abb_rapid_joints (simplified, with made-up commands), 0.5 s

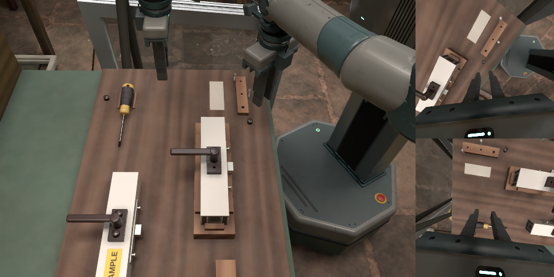R joints 121 26 -127 89 -60 71 77, 661 -181 163, 0 1 -100, 48 88 1, 36. L joints 106 16 -98 114 -78 81 19, 479 -9 134, 0 1 -100, -97 -23 -1, 24. Torso joints 636. Base. Camera 905 453 790, -30 -51 -80, -87 49 2
T_ROB_R: MoveAbsJ [121.0,26.0,-127.0,88.6,-60.0,70.7,76.9], v10, fine, tool0;
T_ROB_R: g_MoveTo 36.1;
T_ROB_L: MoveAbsJ [106.1,15.8,-98.2,114.0,-77.6,81.0,19.2], v10, fine, tool0;
T_ROB_L: g_MoveTo 24.2;
Set_torso [636.3];
Set_base [0.0,0.0,0.0];

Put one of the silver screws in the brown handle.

T_ROB_R: MoveAbsJ [121.3,26.3,-127.4,89.0,-60.4,70.7,76.9], v20, fine, tool0;
T_ROB_L: MoveAbsJ [100.9,0.8,-97.9,108.0,-82.2,79.2,3.1], v300, fine, tool0;
